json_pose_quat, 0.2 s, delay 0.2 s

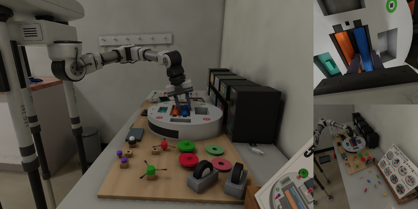R 728 67 89, 26 -1 -97, 97 -2 26, 35. Base. Camera 720 -696 339, -15 95 -29, 99 15 -2
{"arm": {"position": [0.728, 0.067, 0.089], "rotation": [0.093, 0.710, 0.693, 0.091], "gripper": 0.035}, "base": [0.000, 0.000, 0.000]}

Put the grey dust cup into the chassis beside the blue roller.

{"arm": {"position": [0.725, 0.067, 0.103], "gripper": 0.041}}
